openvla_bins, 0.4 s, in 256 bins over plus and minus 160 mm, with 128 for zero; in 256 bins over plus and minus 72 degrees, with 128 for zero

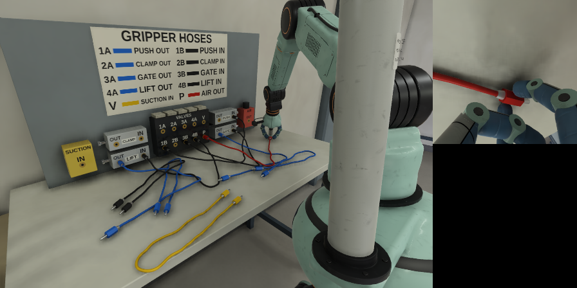R 271 -32 1140, 9 75 66, 23 -66 72, 28, tips 0 28 101, 16 10 146, -17 10 147. Base. Camera 413, -1 -93 -37

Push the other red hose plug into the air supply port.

128 129 128 128 128 128 46 128 128 129 123 125 129 127 128 128 128 128 128
